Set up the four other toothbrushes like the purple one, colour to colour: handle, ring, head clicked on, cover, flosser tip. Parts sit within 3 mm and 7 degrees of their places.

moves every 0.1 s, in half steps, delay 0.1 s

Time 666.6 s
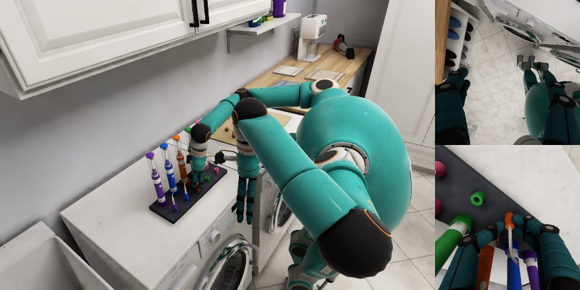C534 R464680449483599501510503401008t500489646i512514646m488514646e515621512 L509626373501600499525500597126t500575645i512426647m488426647e538584307

Rt500499500i500496500m500496500
Rt500502499i500499500m500499500
Rt500506497i500497498m500497498
Rt500510496i500496498m500496498
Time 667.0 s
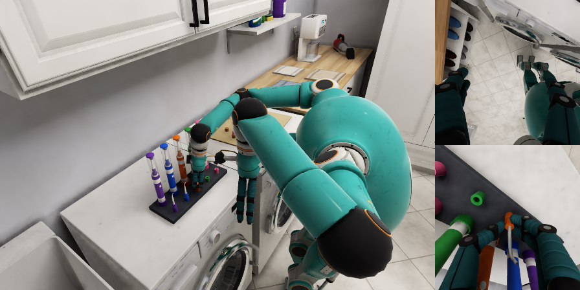C534 R464680449483599501510503401006t500489645i512513646m488513647e515621512 L509626373501600499525500597126t500575645i512426647m488426647e538584307

Ri500495498m500495498
Rm500494498
Ri500494498
hold
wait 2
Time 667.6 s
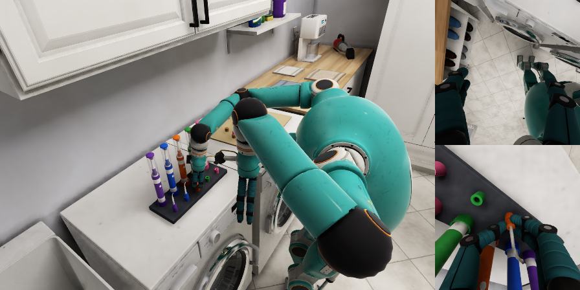C534 R464680449483599501510503401004t500491645i512512646m488513646e515621512 L509626373501600499525500597126t500575645i512426647m488426647e538584307

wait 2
R500500500500496500500
R500500500500492500500
R500500500500490500500
R500500500500492500500
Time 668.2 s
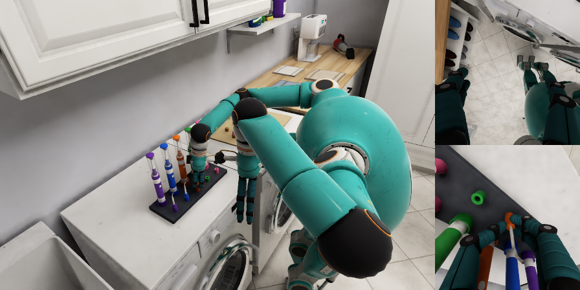C534 R464680449483599500515503401004t500491645i512512646m488513646e515621512 L509626373501600499525500597126t500575645i512426647m488426647e538584307

hold
R500502500500498500500
hold
hold
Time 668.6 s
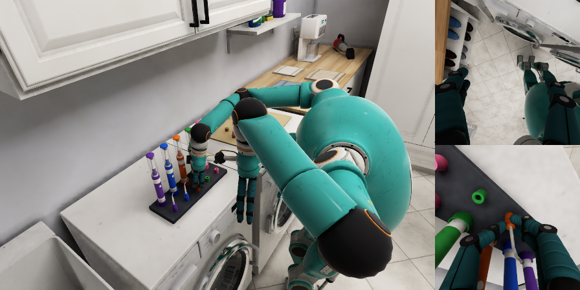C534 R464680449483599500517503401004t500491645i512512646m488512646e515621513 L509626373501600499525500597126t500575645i512426647m488426647e538584307

hold
hold
Rt500504499i500497499m500497499
R500504500t500501500i500499500m500499500
Rt500499500i500502500m500502500
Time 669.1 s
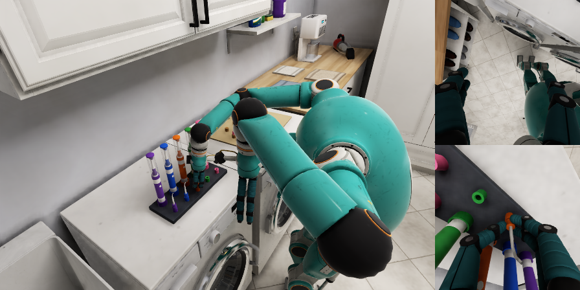C534 R464681449483599500517503401005t500490645i512512646m488513646e515621513 L509626373501600499525500597126t500575645i512426647m488426647e538584307

Rt500497500i500503500m500503500
Rt500496500i500504500m500504500
Rt500490500i500509500m500509500
Rt500489500i500509500m500509500
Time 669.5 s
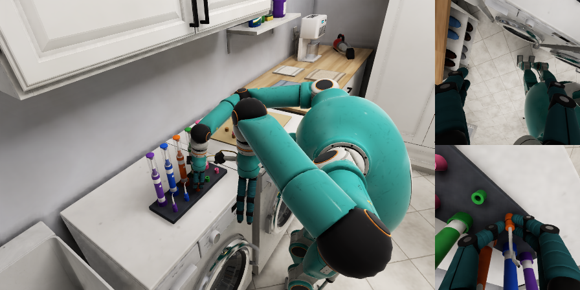C534 R464681449484599500517503401015t500485646i512517646m488517646e515621513 L509626373501600499525500597126t500575645i512426647m488426647e538584307

Ri500505500m500505500
hold
hold
hold
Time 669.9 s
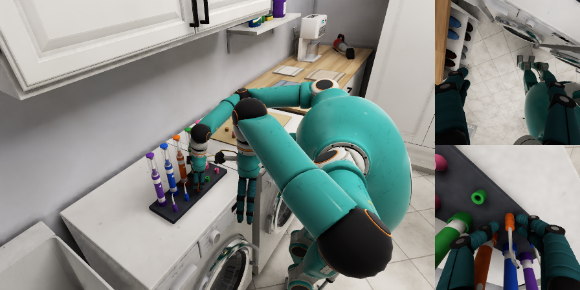C534 R464681449484599500517503401028t500477646i512522646m488523646e515621513 L509626373501600499525500597126t500575645i512426647m488426647e538584307

R500486500
R499468498
R499442498
R500424500
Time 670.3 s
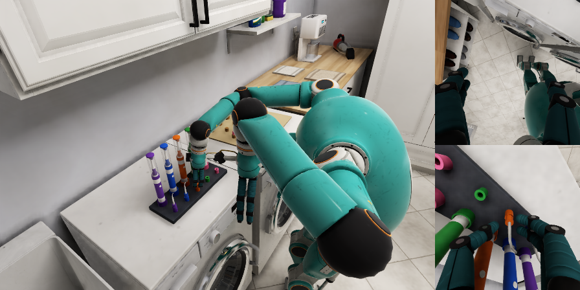C534 R464674449483599500517503401029t500477646i512522646m488523646e515617512 L509626373501600499525500597126t500575645i512426647m488426647e538584307

R501416502
R505424503499500498500
R519436511
R533450525500500500500
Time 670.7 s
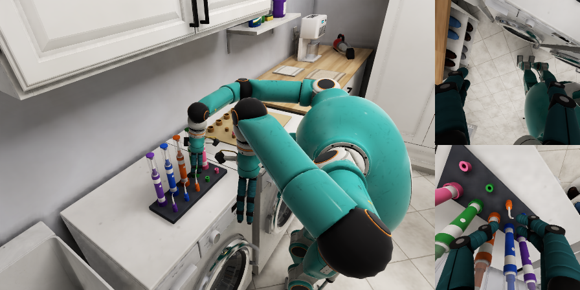C534 R466657450484599500517502401029t500477646i512522646m488523646e515608514 L509626373501600499525500597126t500575645i512426647m488426647e538584307

R551456544
R566464562
R567476577
R561486585499498498500
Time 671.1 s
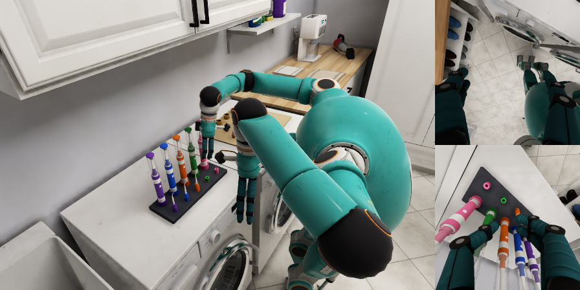C534 R477650461483599500517503401029t500477646i512522646m488523646e519605525 L509626373501600499525500597126t500575645i512426647m488426647e538584307

R553496594e560494593
R544504598500498500500
R536508605
R530510604
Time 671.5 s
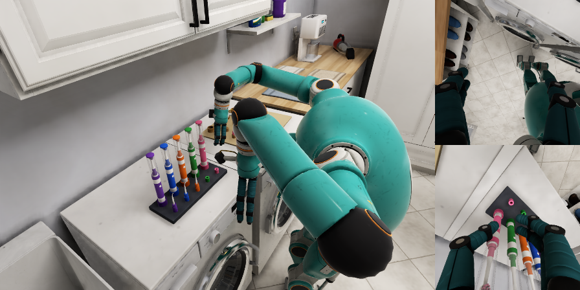C534 R487649482482598499518502402029t500477646i512522646m488523646e532604546 L509626373501600500525500597126t500575645i512426647m488426647e538584307

R526512602500498500500
R525512604
R524508606500498500500
R526506605
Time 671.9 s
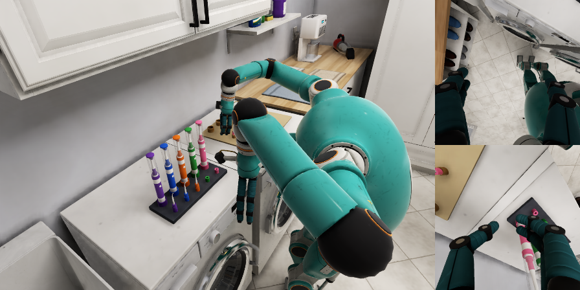C534 R493652505482598498519501402029t500477646i512522646m488523646e551606561 L509626373501600500525500597126t500575645i512426647m488426647e538584307

R529504605
R533500604500498503500
R536494602
R539492599
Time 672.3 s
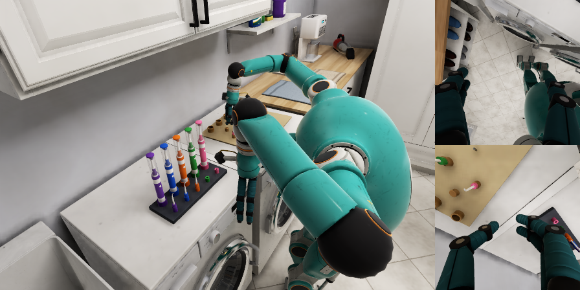C534 R501652531481598496521500402029t500477646i512522646m488523646e577602571 L509626373501600499525500597126t500575645i512426647m488426647e538584307

R541494601
R541496598501498502500
R544502598
R542512597
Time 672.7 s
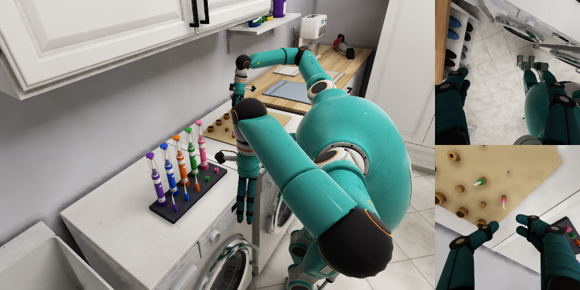C534 R510652553481598496522500402029t500477646i512522646m488523646e595595571 L509626373501600499525500597126t500575645i512426647m488426647e538584307

R536526579
R526536561
R516540539
R508538517
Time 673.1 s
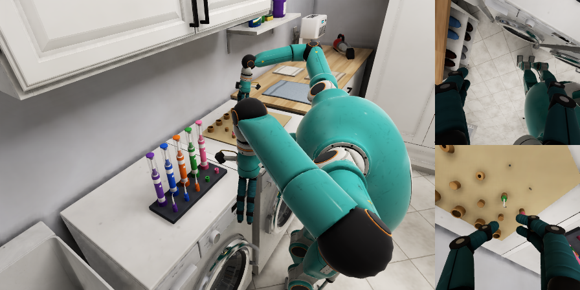C534 R516659566481598495522499402029t500477646i512522646m488523646e602593570 L509626373501600499525500597126t500575645i512426647m488426647e538584307

R502524506
R500512500
R500508500
R500506500
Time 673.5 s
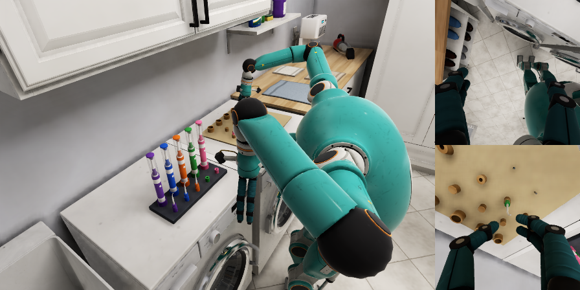C534 R516663567481598495522499402029t500477646i512522646m488523646e602593570 L509626373501600499525500597126t500575645i512426647m488426647e538584307

hold
hold
hold
R500514503
R499530506
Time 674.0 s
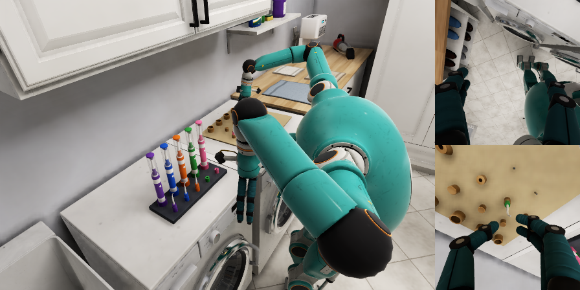C534 R516664567481598495521500402029t500477646i512522646m488523646e602594570 L509626373501600499525500597126t500575645i512426647m488426647e538584307

R501552504
R501568502
R500570500
R500560500
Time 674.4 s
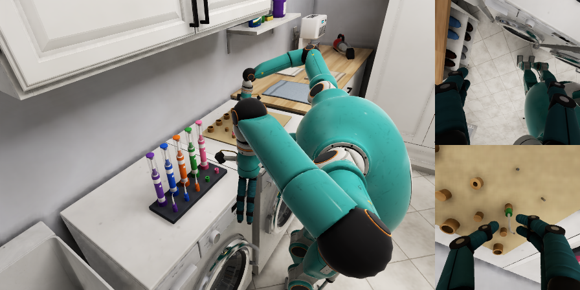C534 R516676568481598495521499402029t500477646i512522646m488523646e600596571 L509626373501600499525500597126t500575645i512426647m488426647e538584307

R500542500
R501522502503500500500
R500510500
R500506500
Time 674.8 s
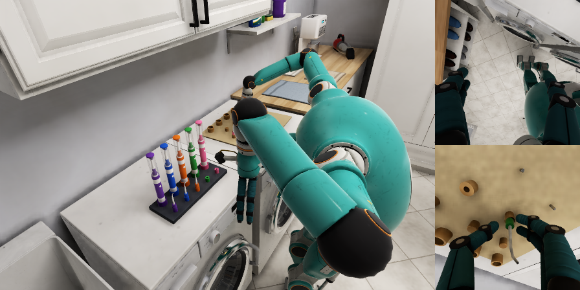C534 R516684568481598496521500402029t500477646i512522646m488523646e599600572 L509626373501600499525500597126t500575645i512426647m488426647e538584307

R500504500
hold
hold
R500500500
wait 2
Rt500505500i500496500m500496500
hold
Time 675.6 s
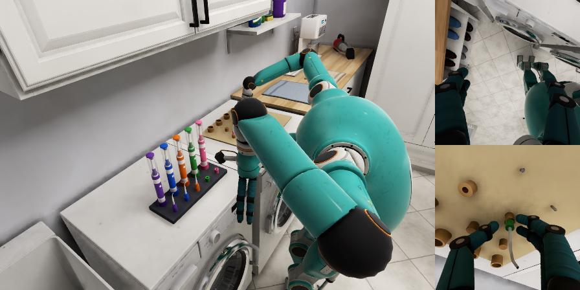C534 R516684568481598496522500402029t500477646i512522646m488523646e598600572 L509626373501600499525500597126t500575645i512426647m488426647e538584307

R497500500t500505500m500496500
Rt500505500i500496500m500496500
Rt500505500m500496500
Rt500505500i500496500m500496500
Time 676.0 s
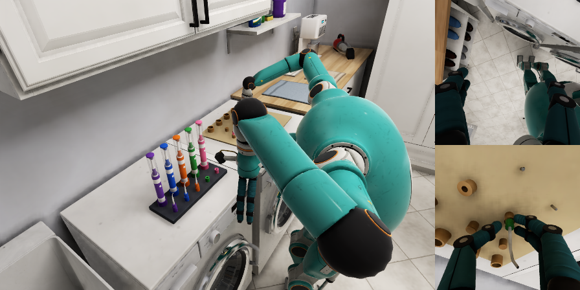C534 R516685568481598496522500402018t500483645i512518646m488518646e598601572 L509626373501600499525500597126t500575645i512426647m488426647e538584307

Rt500505500i500496500m500496500
Rt500505500i500496500m500496500
Rt500505500i500496500m500496500
Rt500500499i500501500m500495500
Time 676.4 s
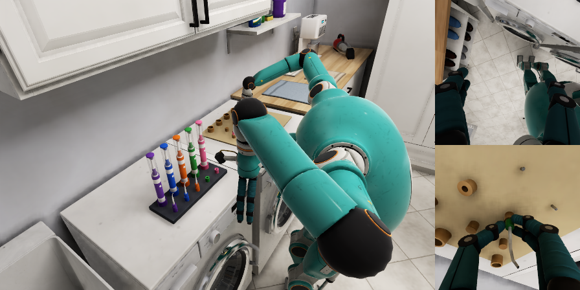C534 R516684568481598496522500402008t500489646i512514646m488513647e598601572 L509626373501600499525500597126t500575645i512426647m488426647e538584307

Rt500503498i500498499m500498499
Rt500506497i500495498m500497498
hold
hold
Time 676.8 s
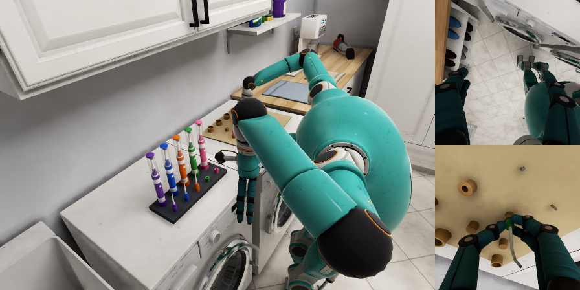C534 R516684568481598496522500402006t500490645i512514646m488512646e598601572 L509626373501600499525500597126t500575645i512426647m488426647e538584307

R500496500
R500490500m500496498
R500482500m500496499
R500476500
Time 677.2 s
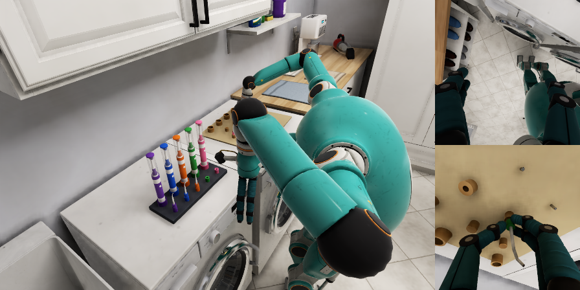C534 R516683568481598496521500402005t500490645i512513646m488513646e598600572 L509626373501600499525500597126t500575645i512426647m488426647e538584307

R500476500
R500482500
R500488500
R500492500
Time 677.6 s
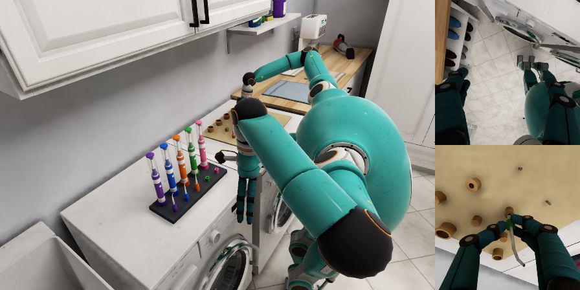C534 R516678568481598496522500402005t500490645i512513646m488512646e600598572 L509626373501600499525500597126t500575645i512426647m488426647e538584307

hold
R500498500
hold
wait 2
R499486498
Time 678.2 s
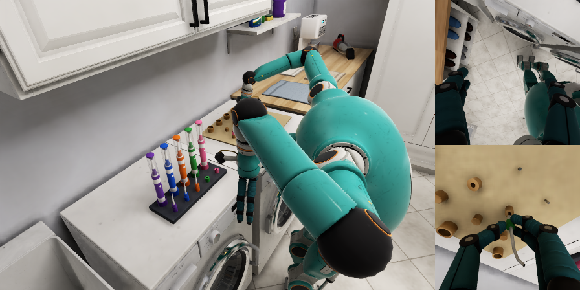C534 R516678568481598496522500402005t500490645i512513646m488512646e600598572 L509626373501600499525500597126t500575645i512426647m488426647e538584307

R496472495
R487456487
R474446477497500500500e484494500
R455446464
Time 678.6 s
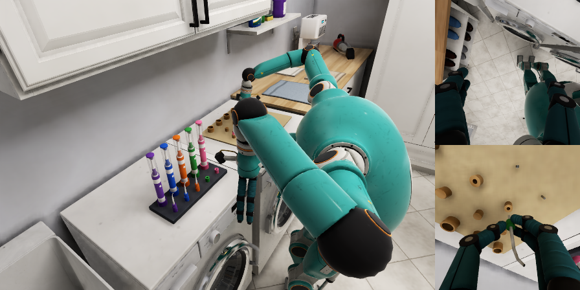C534 R514670566481598496521500402005t500490645i512513646m488512646e598596571 L509626373501600499525500597126t500575645i512426647m488426647e538584307

R441456453
R431474443499500498500
R427490438496500498500
R436504428
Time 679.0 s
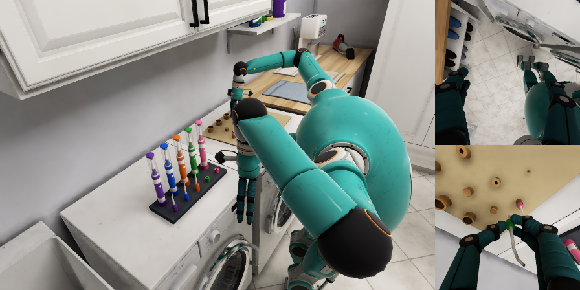C534 R501662555482598495522499402005t500490645i512513646m488512646e583603572 L509626373501600499525501597126t500575645i512426647m488426647e538584307

R450512419497498500500
R466512407497498500500
R477508398497500500500
R486504393e445510483
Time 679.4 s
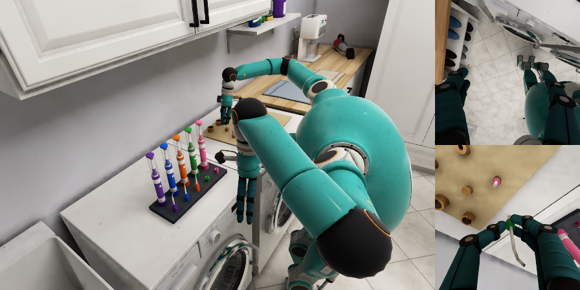C534 R491663539482598493523497403005t500490645i512513646m488512646e572607571 L509626373501600499525501597126t500575645i512426647m488426647e538584307

R491502394497500500500e445506480
R496500393t500503499i500495498m500496498
R497500392
R496496393497500500500
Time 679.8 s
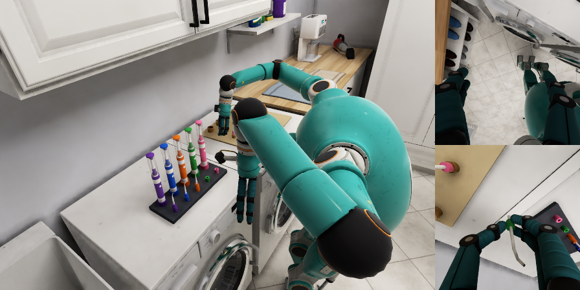C534 R489664512482598493522497403005t500490645i512513646m488512646e556611564 L509626373501600499525501597126t500575645i512426647m488426647e538584307

R494496394496498498500
R494498394
R493500395
R484500395
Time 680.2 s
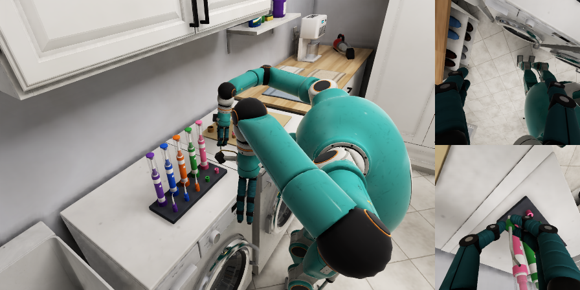C534 R488663489483598491523495403005t500490645i512512646m488512646e540613554 L509626373501600499525501597126t500575645i512426647m488426647e538584307

R478504400499500498500e431502430
R468510413
R459514433
R454522455498500501500
